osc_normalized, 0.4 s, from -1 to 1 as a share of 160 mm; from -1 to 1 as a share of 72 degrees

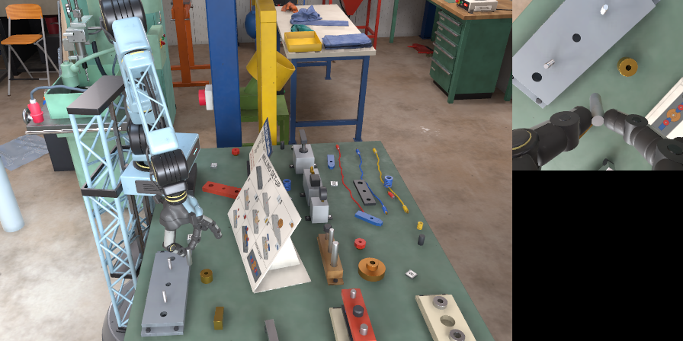R 304 -451 204, 5 4 -100, 57 82 6, 10, tips 0 -18 175, 30 95 176, 0 16 177, -30 95 176. Base. Camera 661 -1439 1103, -13 84 -53, 99 13 -2

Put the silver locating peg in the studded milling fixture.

[-0.394, 0.058, -0.342, 0.000, 0.000, 0.000, 1.00, 0.000, 0.000, 0.000, 0.000, 0.000, 0.000, 0.000, 0.000, 0.000, 0.000, 0.000, 0.000, 0.000, 0.000, 0.000]
